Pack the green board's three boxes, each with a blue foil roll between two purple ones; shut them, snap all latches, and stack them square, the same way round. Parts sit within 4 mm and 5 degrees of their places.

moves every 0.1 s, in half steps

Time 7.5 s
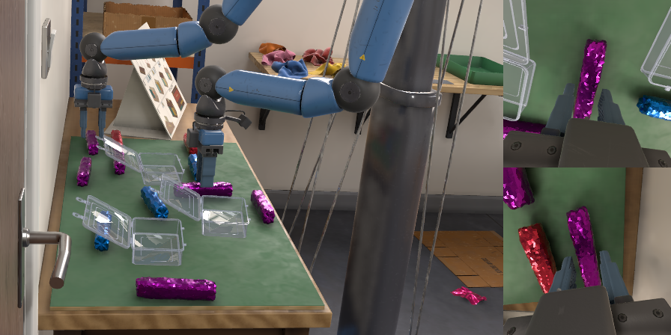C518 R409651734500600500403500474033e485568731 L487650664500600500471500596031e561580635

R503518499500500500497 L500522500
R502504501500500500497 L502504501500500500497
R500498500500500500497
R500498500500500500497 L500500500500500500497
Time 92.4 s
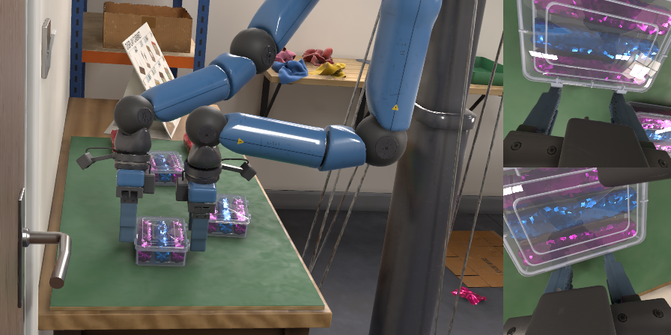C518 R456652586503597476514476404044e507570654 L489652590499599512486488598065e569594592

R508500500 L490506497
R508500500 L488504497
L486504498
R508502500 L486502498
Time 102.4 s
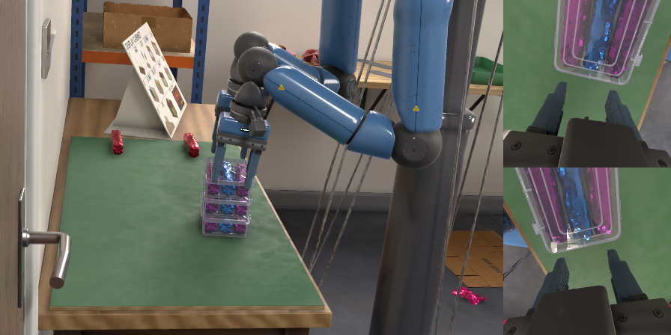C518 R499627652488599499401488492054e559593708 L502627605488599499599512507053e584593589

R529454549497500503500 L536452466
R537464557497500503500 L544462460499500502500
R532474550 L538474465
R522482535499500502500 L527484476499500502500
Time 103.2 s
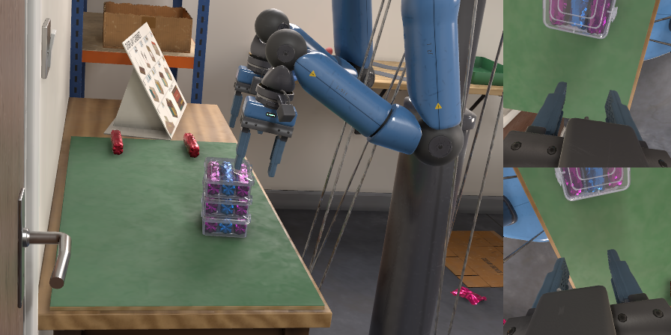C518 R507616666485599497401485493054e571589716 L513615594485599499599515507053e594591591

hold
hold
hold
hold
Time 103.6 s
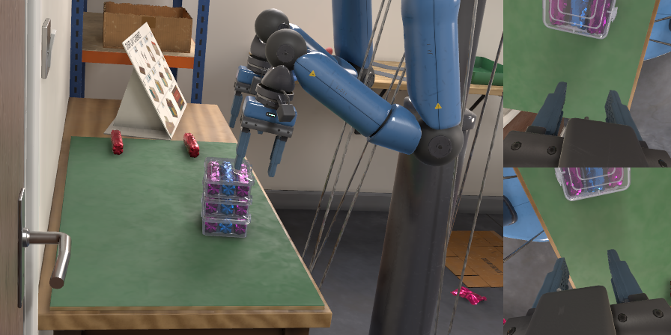C518 R507616666485599497401485493054e571590716 L513616594485599499599515507053e594591591

hold
hold
hold
hold
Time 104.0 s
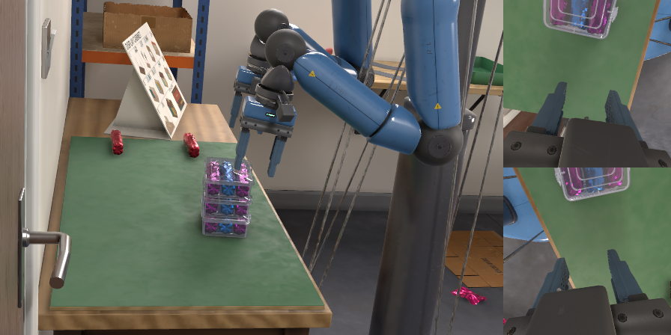C518 R507616666485599497401485493054e571590716 L513616594485599499599515507053e594591591

hold
hold
hold
hold
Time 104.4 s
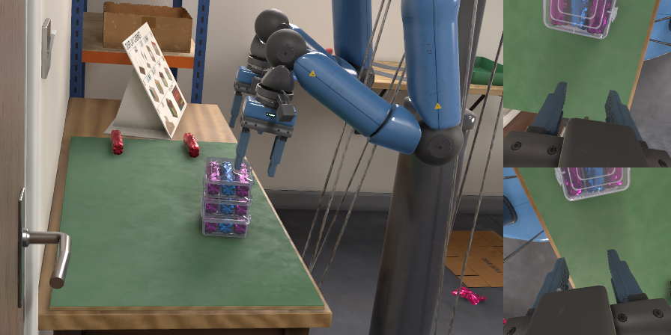C518 R507616666485599497401485493054e571590716 L513616594485599499599515507053e594591591

done
